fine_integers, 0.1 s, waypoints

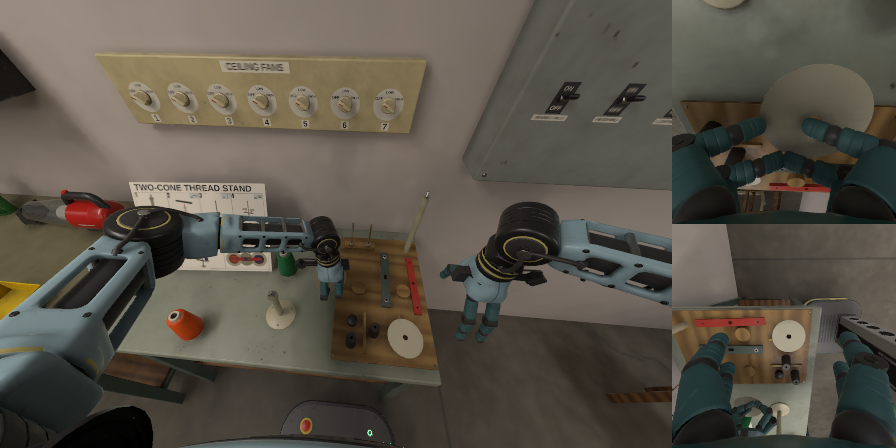R 351 -239 220, -1 0 -100, -100 1 1, 112, tips 19 -66 131, 19 66 131, -19 66 131, -19 -66 131. L 445 32 70, -3 -13 -99, 100 0 -3, 30, tips 19 23 109, 19 -23 109, -19 -6 107, -19 6 107. Base. Camera 133 5 676, 68 6 -73, 8 -100 0
35130,-23899,21953,22082,-22285,-129,11170,1858,-6591,13113,1857,6582,13116,-1857,6579,13118,-1857,-6575,13119,44463,3224,6979,21723,21658,-1729,2970,1857,2277,10883,1857,-2313,10903,-1857,-554,10705,-1857,562,10697,0,0,0

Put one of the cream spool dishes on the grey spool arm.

35043,-23830,21926,22085,-22288,-141,11170,1858,-6583,13117,1857,6567,13123,-1857,6567,13123,-1857,-6567,13123,44127,347,5086,21668,21357,-1446,1495,1855,1583,10495,1857,-1117,10206,-1857,-70,10349,-1857,-31,10214,-8,24,-1
